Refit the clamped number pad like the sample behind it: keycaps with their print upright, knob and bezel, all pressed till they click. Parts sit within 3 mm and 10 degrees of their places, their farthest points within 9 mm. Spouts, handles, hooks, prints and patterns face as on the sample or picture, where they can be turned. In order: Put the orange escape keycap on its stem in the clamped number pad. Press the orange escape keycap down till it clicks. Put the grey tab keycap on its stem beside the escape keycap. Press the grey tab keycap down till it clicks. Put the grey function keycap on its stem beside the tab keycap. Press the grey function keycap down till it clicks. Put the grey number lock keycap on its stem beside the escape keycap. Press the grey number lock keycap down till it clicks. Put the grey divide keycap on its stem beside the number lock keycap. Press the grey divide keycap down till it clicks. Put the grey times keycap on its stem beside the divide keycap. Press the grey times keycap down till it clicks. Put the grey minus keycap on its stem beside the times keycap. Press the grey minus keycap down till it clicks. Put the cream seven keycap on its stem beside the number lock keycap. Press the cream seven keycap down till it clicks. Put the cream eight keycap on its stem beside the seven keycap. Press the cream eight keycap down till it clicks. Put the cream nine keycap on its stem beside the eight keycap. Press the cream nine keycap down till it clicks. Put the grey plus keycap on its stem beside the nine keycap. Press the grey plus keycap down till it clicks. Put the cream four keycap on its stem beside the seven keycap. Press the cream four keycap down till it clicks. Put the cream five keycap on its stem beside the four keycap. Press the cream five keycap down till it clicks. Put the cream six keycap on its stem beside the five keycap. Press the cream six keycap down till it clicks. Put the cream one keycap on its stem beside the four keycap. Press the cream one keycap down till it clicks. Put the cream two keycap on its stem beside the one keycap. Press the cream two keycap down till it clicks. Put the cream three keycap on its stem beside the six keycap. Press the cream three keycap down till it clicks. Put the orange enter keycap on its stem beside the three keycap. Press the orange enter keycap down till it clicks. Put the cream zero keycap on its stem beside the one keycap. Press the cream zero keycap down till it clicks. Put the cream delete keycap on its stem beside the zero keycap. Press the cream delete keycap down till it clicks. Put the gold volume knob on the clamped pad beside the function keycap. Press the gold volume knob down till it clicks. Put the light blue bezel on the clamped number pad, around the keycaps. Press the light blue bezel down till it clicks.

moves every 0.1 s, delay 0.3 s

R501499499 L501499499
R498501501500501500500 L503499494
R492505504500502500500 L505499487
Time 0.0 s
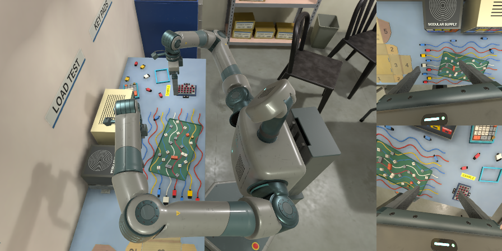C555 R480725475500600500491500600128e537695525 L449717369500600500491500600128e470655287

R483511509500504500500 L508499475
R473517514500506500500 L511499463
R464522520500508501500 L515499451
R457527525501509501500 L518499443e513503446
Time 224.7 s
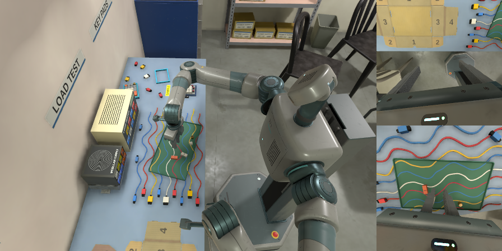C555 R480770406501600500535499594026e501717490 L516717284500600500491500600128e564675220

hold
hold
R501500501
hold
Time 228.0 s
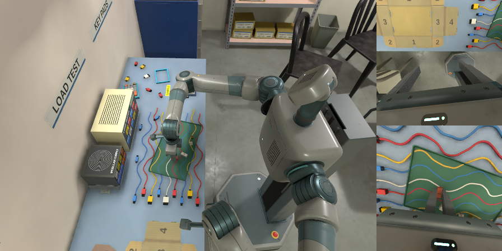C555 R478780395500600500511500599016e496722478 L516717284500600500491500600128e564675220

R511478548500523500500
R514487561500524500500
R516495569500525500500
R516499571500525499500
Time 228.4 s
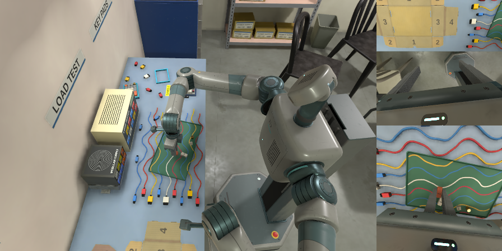C555 R479771403500600500531500595016e498718485 L516717284500600500491500600128e564675220

R516499572500525499500
R516499571500524500500
R516499571500524500500
R516500571500525500500
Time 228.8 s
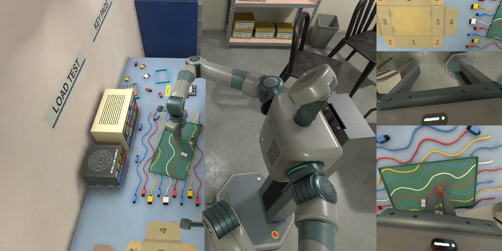C555 R483770423500600500554500584016e508717500 L516717285500600500491500600128e564675220

R516500571501525499500
R516500571501525500500e560483541
R516499571501525500500e561480537
R516499571501525500500
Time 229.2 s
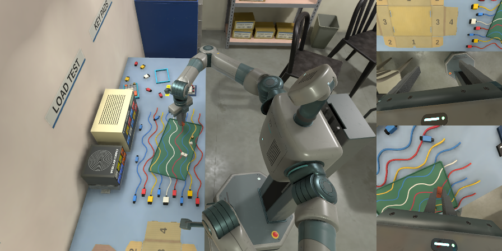C555 R488770447500600499576501565016e526714520 L516717285500600500491500600128e564675220

R517499571500524500500
R516499571500524500500
R516499571500524500500
R516499571501525500500
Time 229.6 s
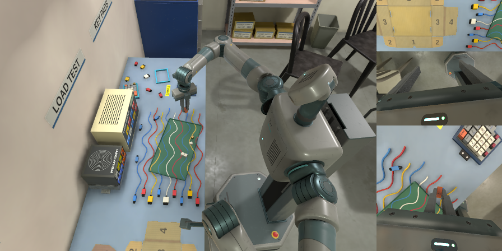C555 R493770474500600500593500538016e552707536 L516717285500600500491500600128e564675220

R516499570501525500500
R516499570501525500500
R515499567501525500500
R514499563501525500500
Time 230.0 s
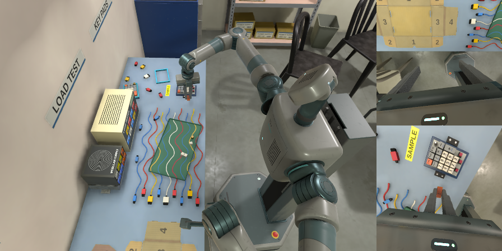C555 R497770496500600499599500513016e567702541 L516717285500600500491500600128e564675220

R512501550500524500500
R509502537500526500500
R506502521501534500500
R503501510501544500500
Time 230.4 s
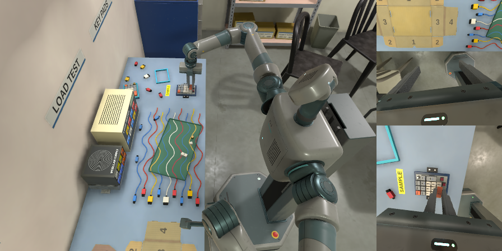C555 R502770518500600500599499484016e581695543 L516717285500600500491500600128e564675220

R501500502501551500500
R501499500500553500500e499504501
R501499499500554500500
R501498499500555500500
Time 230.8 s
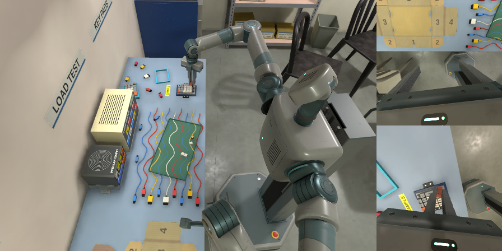C555 R503771525500600500584500445016e586693543 L516717285500600500491500600128e564675220

R501499499500555500500
R501499499500552500500
R501499499501537500500
R501498499501520500500
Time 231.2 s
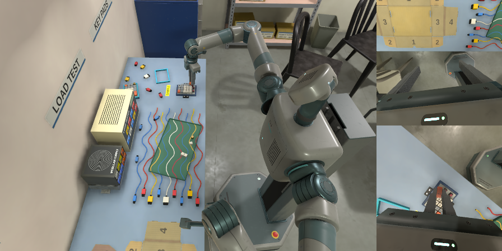C555 R503771525500600500535499406016e586694543 L516717285500600500491500600128e564675220

hold
hold
R501499500
hold
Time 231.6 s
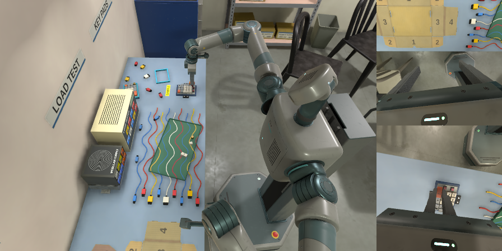C555 R503771525500600500495500400016e586694543 L516717285500600500491500600128e564675220

hold
R501499499
R501499498
hold
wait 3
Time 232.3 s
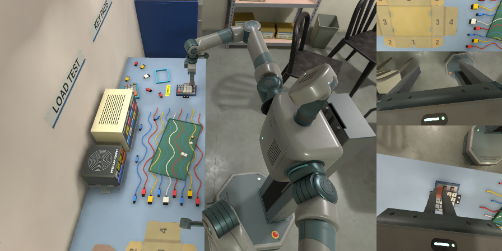C555 R503771525500600500495500400016e586694543 L516717285500600500491500600128e564675220

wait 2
R502503499500501501500
R503507499
R503510500
R502509500500500500510
R501505499500500500504
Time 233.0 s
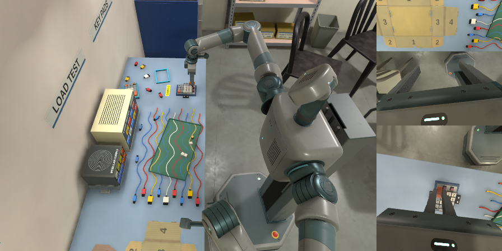C555 R503772525500600500495500400016e586694543 L516717285500600500491500600128e564675220

R501502499
hold
hold
hold
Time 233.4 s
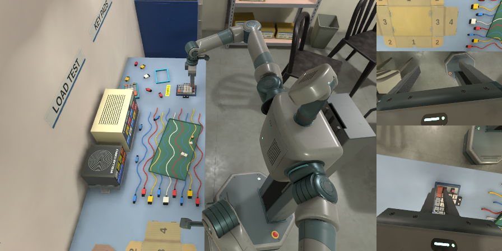C555 R504775525500600500494500400020e586694543 L516717285500600500491500600128e564675220

hold
R501497499
R501495499500500500480
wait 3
R500498500
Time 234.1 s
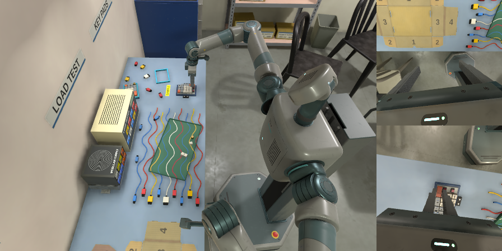C555 R504774525500600500494500400020e586694543 L516717285500600500491500600128e564675220

hold
R501500500
R501506499
R501514499
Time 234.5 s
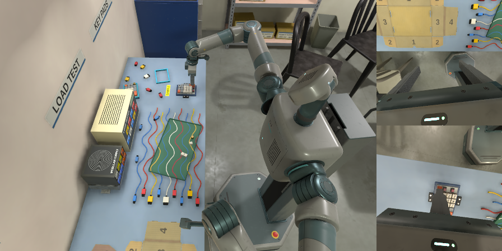C555 R504774525500600500494500400000e586694543 L516717285500600500491500600128e564675220

R501520499
R501524499
R501526499
hold
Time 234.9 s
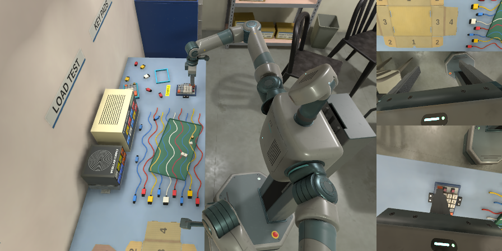C555 R504775525499600500494500400000e586694543 L517717284500600500491500600128e564675220

hold
hold
hold
hold
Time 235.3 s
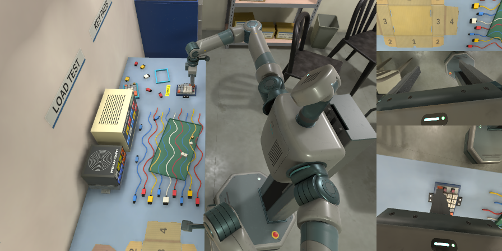C555 R504775525499600501494501400000e585694543 L517717284500600500491500600128e564675220

R501511499
R501498498
R500488492
R499481482499502500526
R497480463499504501500
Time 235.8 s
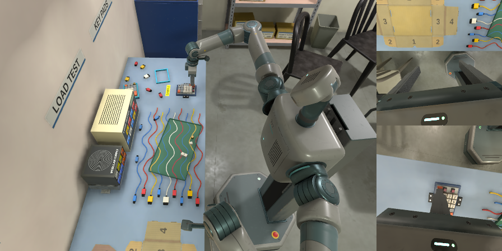C555 R504775525500600501494501400000e585694543 L517717284500600500491500600128e564675220

R496486445500505501500
R494494433500506500500
R493498429500506500500
R492500429499507500500
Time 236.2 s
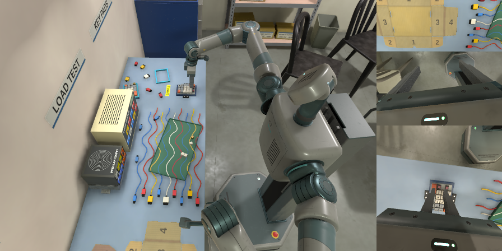C555 R503770515500600500491500400026e583695543 L516717285500600500491500600128e564675220

R492499428499507500500
R493499428499507500500e446520487
R493499428499506500500
R493499428500506500500
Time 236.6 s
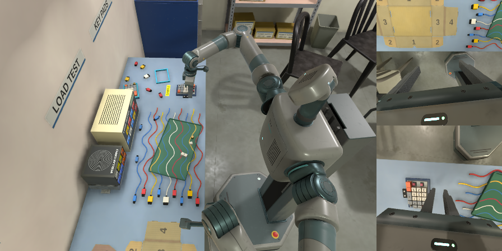C555 R500770491500600500483500401026e569701541 L516717285500600500491500600128e564675220

R493499428500506500500
R493499428500507500500
R493499428499507500500e434520462
R493499428499507500500e435517458
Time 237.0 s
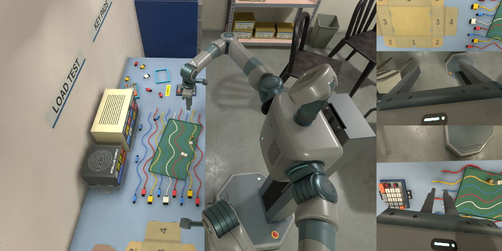C555 R498770470500600500477500403026e555706537 L516717285500600500491500600128e564675220

R493499428499506500500e436515453
R493499428500506500500e437515447
R492499429500506500500e440512443
R492499428500507500500e444510441
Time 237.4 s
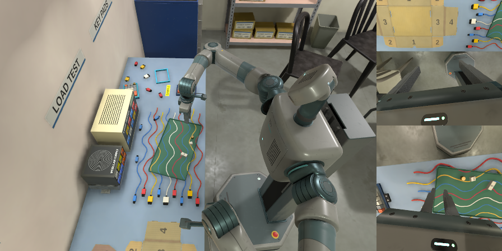C555 R495770446500600500469500405026e533713525 L516717285500600500491500600128e564675220

R493500429499507500500e449499440
R493500432499507500500e455495442
R494503438499506500500
R496508453500506500500
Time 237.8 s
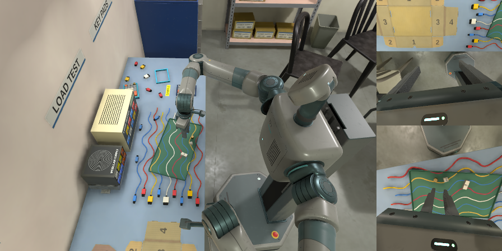C555 R492770419500600500461500408026e508717501 L516717284500600500491500600128e564675220

R498513468500506501500
R499511484
R500507494
R501502500499501500500
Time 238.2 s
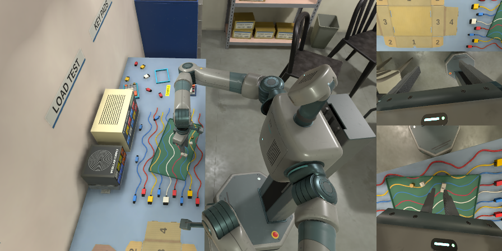C555 R491771402500600501455501411026e499716487 L516717284500600500491500600128e564675220

R501500501
hold
hold
hold
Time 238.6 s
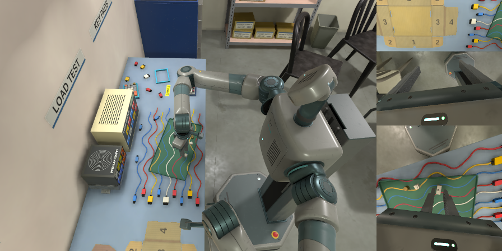C555 R491774399500600500452500412026e498719483 L516717284500600500491500600128e564675220

hold
R501500502
hold
hold
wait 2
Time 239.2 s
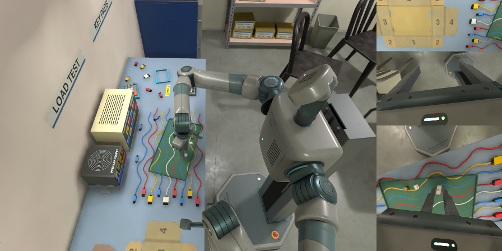C555 R491774399500600500452500412026e498719483 L516717284500600500491500600128e564675220

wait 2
R502506501
R502513501
R502517501
R501514501
R501509501
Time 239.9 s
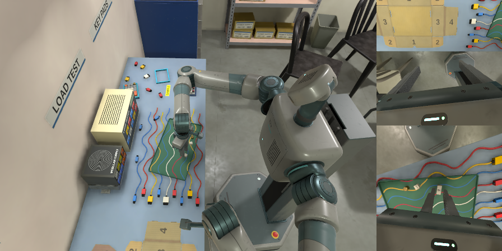C555 R491776399500600500452500412026e498720483 L516717284500600500491500600128e564675220

hold
hold
R501499500500501500487
hold
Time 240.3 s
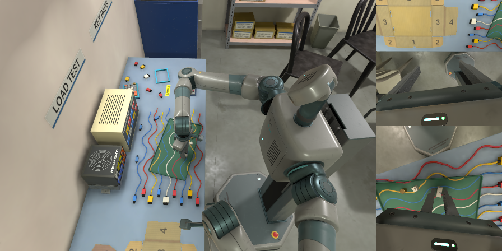C555 R491780400500600500452500412026e499722483 L516717284500600500491500600128e564675220

hold
hold
hold
hold
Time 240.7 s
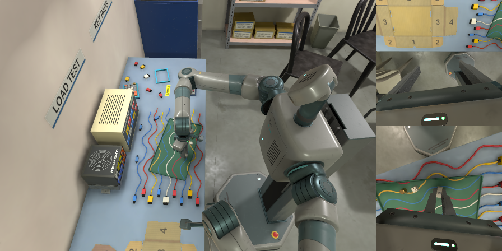C555 R491780399500600500452500412016e499722483 L516717284500600500491500600128e564675220

R501492501500496501500
R502483503500492501500
R503475514500486500500
R505473528500481500500
R507479546500477500500
R510487559500476500500
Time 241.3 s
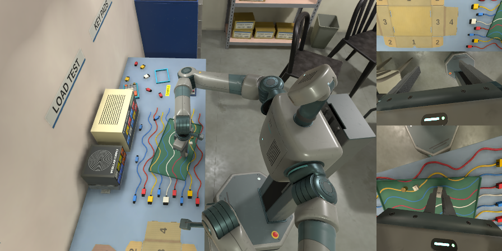C555 R491776400499600500459500409016e498720484 L516717284500600500491500600128e564675220

R510494567500476500500
R511498569500475499500e548489560
R511499570500475499500e553487558
R511499569500475500500e557487555
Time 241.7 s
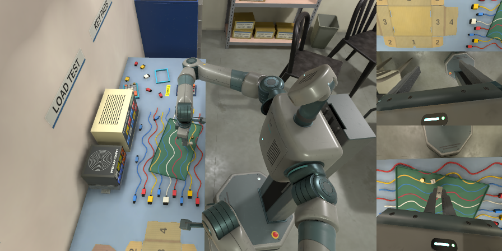C555 R493770418499600500484499401016e508715501 L516717284500600500491500600128e564675220

R511499569501475500500e559488551
R511500569501475500500e561488546
R511500569501475500500e563485542
R511500569500475500500
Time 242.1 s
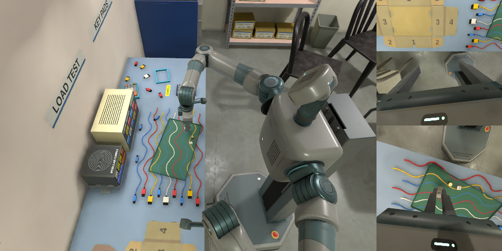C555 R496770438500600499510499400016e521712516 L516717285500600500491500600128e564675220

R511499569500475500500
R511499569501475500500
R510499569501475501500
R510499569501475501500
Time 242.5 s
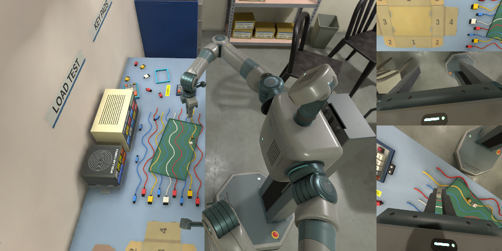C555 R499770464500600499541499409016e548706534 L516717285500600500491500600128e564675220

R511499569500475501500
R511499568501475500500
R511499565501475500500
R509499560501475500500
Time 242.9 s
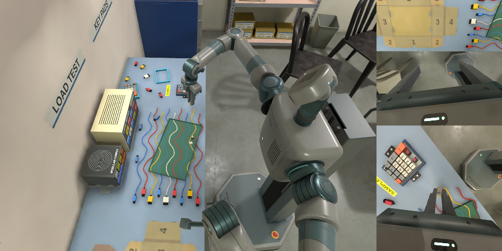C555 R502770485500600499563500422016e564702540 L516717285500600500491500600128e564675220

R508501549501475500500
R506503536501475500500
R504503521501473500500
R502501509500471500500
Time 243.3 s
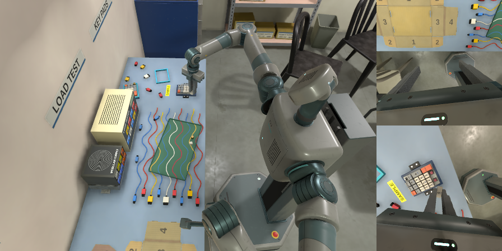C555 R504770506500600499582500443016e580697543 L516717285500600500491500600128e564675220

R502500502500470500500
R501499500500471500500
R501499500500479501500
hold
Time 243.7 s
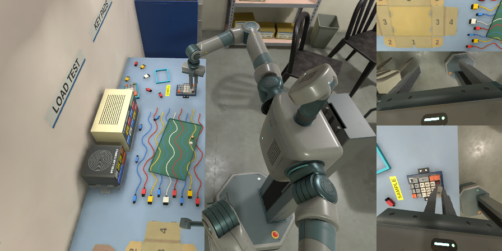C555 R505771514500600500596500472016e585695543 L516717285500600500491500600128e564675220

hold
hold
hold
hold
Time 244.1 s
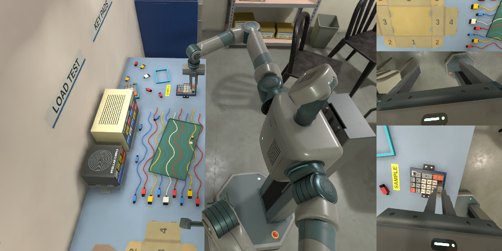C555 R505771514500600499600500495016e585695543 L516717285500600500491500600128e564675220

hold
R501498498
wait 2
R501499498
hold
R501499499
hold
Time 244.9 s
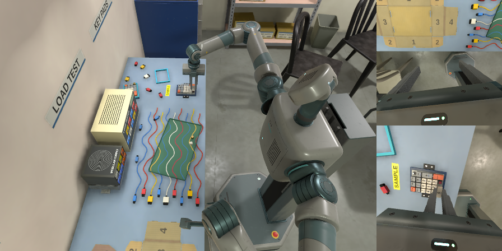C555 R505771514500600499600500494016e585695543 L516717285500600500491500600128e564675220

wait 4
R501503500
R501508500
R501510500
R501509499501500499510
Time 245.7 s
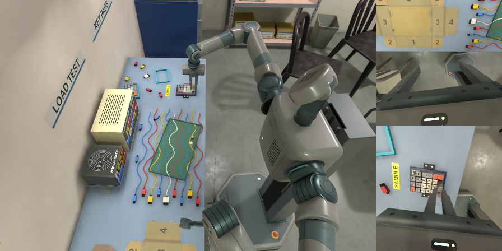C555 R505772513500600499600500494016e585695543 L516717285500600500491500600128e564675220

R501505499501500499504
hold
R501500500
hold
